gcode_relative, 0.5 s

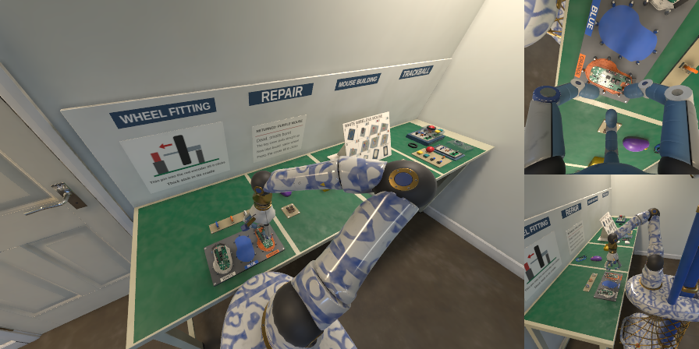R 353 -65 949, 1 1 -100, 99 -13 1, 39, tips 0 -27 132, 24 13 133, -24 14 132. Base. Camera 15 112 1563, 67 -35 -66, -46 -89 0

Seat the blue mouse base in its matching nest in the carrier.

G91 G1 X-0.4 Y-0.3 Z2.7
M100 (base) 0.1 -2.0 0.0
